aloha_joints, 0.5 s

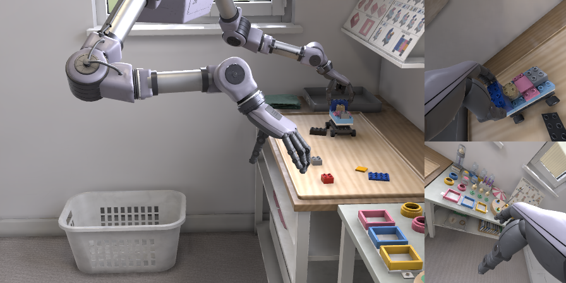R joints -24 51 126 27 -58 32, 397 -406 255, 0 0 -100, 100 0 0, 96, tips 15 -12 123, 26 105 124, 5 106 125, -16 106 122, -40 102 103. L joints -3 43 72 38 -38 11, 433 623 116, 1 0 -100, -94 -33 -1, 57, tips 13 -11 124, 24 -83 125, 5 -83 125, -12 -43 55, -28 -40 51. Torso joints 736. Base. Camera 623 -1585 732, -29 90 -34, 95 31 -1
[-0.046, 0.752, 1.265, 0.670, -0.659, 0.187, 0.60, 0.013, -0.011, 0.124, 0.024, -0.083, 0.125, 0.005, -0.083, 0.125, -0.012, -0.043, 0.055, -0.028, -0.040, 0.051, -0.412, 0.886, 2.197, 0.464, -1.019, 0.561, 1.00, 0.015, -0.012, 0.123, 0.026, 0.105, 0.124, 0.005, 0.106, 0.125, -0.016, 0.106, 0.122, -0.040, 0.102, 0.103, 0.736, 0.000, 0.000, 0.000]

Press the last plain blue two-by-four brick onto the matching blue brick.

[-0.044, 0.752, 1.263, 0.672, -0.662, 0.183, 0.65, 0.013, -0.007, 0.124, 0.024, -0.086, 0.125, 0.005, -0.086, 0.125, -0.012, -0.043, 0.055, -0.027, -0.039, 0.052, -0.412, 0.885, 2.196, 0.464, -1.019, 0.560, 1.00, 0.015, -0.012, 0.123, 0.026, 0.105, 0.124, 0.005, 0.106, 0.125, -0.016, 0.106, 0.122, -0.040, 0.102, 0.103, 0.736, 0.000, 0.000, 0.000]
